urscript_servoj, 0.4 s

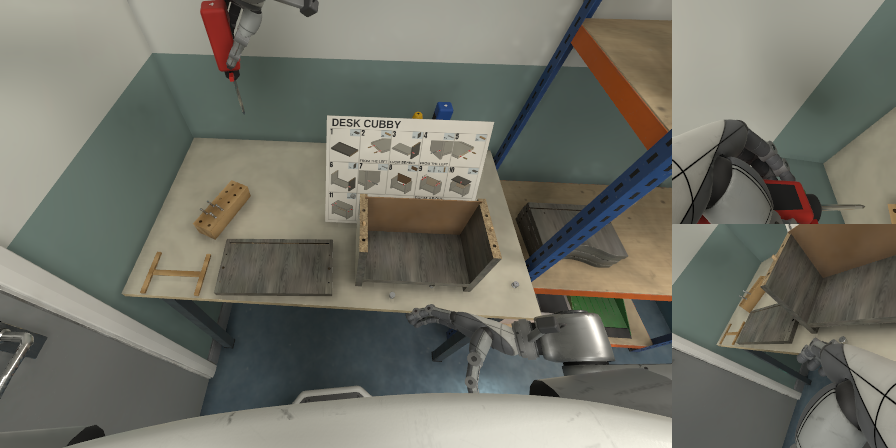R joints 5 82 -81 128 8 12 111, 224 -193 957, -45 84 -30, 84 29 -45, 104, tips 6 -39 115, 25 142 112, 7 143 112, -12 143 109. L joints 106 36 -95 67 -111 85 -129, 750 139 1253, -9 50 -86, -99 -14 2, 35, tips 14 -24 134, 25 -74 135, 6 -76 135, -11 -76 131. Torso joints 882. Base. Head -5 56. Camera 128 -7 1568, 55 -5 -83, -9 -100 0
servoj([0.0862, 1.4363, -1.4139, 2.2381, 0.1420, 0.2131, 1.9331]) # right
rq_move(0) # right
set_thumb([0.006, -0.039, 0.115]) # right
set_index([0.025, 0.142, 0.112]) # right
set_middle([0.007, 0.143, 0.112]) # right
set_ring([-0.012, 0.143, 0.109]) # right
servoj([1.8465, 0.6222, -1.6640, 1.1715, -1.9318, 1.4903, -2.2513]) # left
rq_move(169) # left
set_thumb([0.014, -0.024, 0.134]) # left
set_index([0.025, -0.074, 0.135]) # left
set_middle([0.006, -0.076, 0.135]) # left
set_ring([-0.011, -0.076, 0.131]) # left
set_torso([0.882])
set_base([0.000, 0.000, 0.0000])
set_head([-0.0887, 0.9758])

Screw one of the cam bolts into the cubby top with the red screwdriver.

servoj([0.0873, 1.4364, -1.4145, 2.2357, 0.1428, 0.2158, 1.9338]) # right
set_ring([-0.012, 0.143, 0.108]) # right
servoj([1.8475, 0.6174, -1.6640, 1.1654, -1.9320, 1.4918, -2.2544]) # left
rq_move(205) # left
set_thumb([0.021, -0.083, 0.101]) # left
set_index([0.021, -0.040, 0.120]) # left
set_middle([0.005, -0.055, 0.127]) # left
set_ring([-0.011, -0.067, 0.129]) # left
set_base([-0.030, 0.017, 0.1841])
